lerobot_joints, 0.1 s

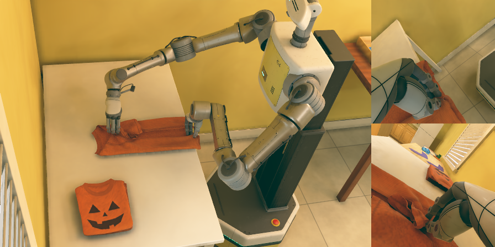R joints 57 23 -42 47 102 -61 -71, 762 -76 819, 5 27 -96, 16 95 28, 0, tips 18 44 133, 26 61 136, 6 60 134, -11 62 132. L joints 47 32 -78 123 49 -70 5, 406 -19 806, 1 23 -97, 3 97 23, 2, tips 17 -43 133, 26 -59 135, 6 -62 135, -11 -65 132. Torso joints 754. Base. Camera 932 1303 2365, -23 -65 -72, -97 21 12
{"right_j1.pos": 56.9, "right_j2.pos": 23.2, "right_j3.pos": -41.6, "right_j4.pos": 47.5, "right_j5.pos": 101.5, "right_j6.pos": -60.8, "right_j7.pos": -70.7, "right_grip.pos": 0, "right_thumb_x.pos": 17.6, "right_thumb_y.pos": 44.3, "right_thumb_z.pos": 132.7, "right_index_x.pos": 25.8, "right_index_y.pos": 60.7, "right_index_z.pos": 136.4, "right_middle_x.pos": 6.5, "right_middle_y.pos": 60.0, "right_middle_z.pos": 134.0, "right_ring_x.pos": -11.2, "right_ring_y.pos": 62.3, "right_ring_z.pos": 131.6, "left_j1.pos": 47.3, "left_j2.pos": 32.2, "left_j3.pos": -77.7, "left_j4.pos": 123.4, "left_j5.pos": 49.3, "left_j6.pos": -69.6, "left_j7.pos": 5.1, "left_grip.pos": 2, "left_thumb_x.pos": 17.5, "left_thumb_y.pos": -43.2, "left_thumb_z.pos": 132.7, "left_index_x.pos": 25.7, "left_index_y.pos": -59.5, "left_index_z.pos": 135.5, "left_middle_x.pos": 6.3, "left_middle_y.pos": -62.4, "left_middle_z.pos": 135.5, "left_ring_x.pos": -11.3, "left_ring_y.pos": -65.0, "left_ring_z.pos": 132.4, "t1.pos": 754.3, "forward.pos": 0.0, "left.pos": 0.0, "turn_left.pos": 0.0}

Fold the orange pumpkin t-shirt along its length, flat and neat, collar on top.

{"right_j1.pos": 56.8, "right_j2.pos": 23.5, "right_j3.pos": -41.9, "right_j4.pos": 48.1, "right_j5.pos": 101.2, "right_j6.pos": -60.8, "right_j7.pos": -70.1, "right_grip.pos": 37, "right_thumb_x.pos": 13.6, "right_thumb_y.pos": 21.3, "right_thumb_z.pos": 133.7, "right_index_x.pos": 23.8, "right_index_y.pos": 78.7, "right_index_z.pos": 134.4, "right_middle_x.pos": 6.5, "right_middle_y.pos": 78.1, "right_middle_z.pos": 135.0, "right_ring_x.pos": -11.2, "right_ring_y.pos": 76.6, "right_ring_z.pos": 131.5, "left_j1.pos": 47.5, "left_j2.pos": 31.9, "left_j3.pos": -77.7, "left_j4.pos": 123.2, "left_j5.pos": 49.3, "left_j6.pos": -69.6, "left_j7.pos": 5.1, "left_grip.pos": 36, "left_thumb_x.pos": 13.5, "left_thumb_y.pos": -22.2, "left_thumb_z.pos": 133.7, "left_index_x.pos": 24.7, "left_index_y.pos": -79.5, "left_index_z.pos": 134.5, "left_middle_x.pos": 6.3, "left_middle_y.pos": -77.4, "left_middle_z.pos": 134.5, "left_ring_x.pos": -11.3, "left_ring_y.pos": -76.6, "left_ring_z.pos": 131.1, "t1.pos": 754.3, "forward.pos": 0.0, "left.pos": 0.0, "turn_left.pos": 0.0}
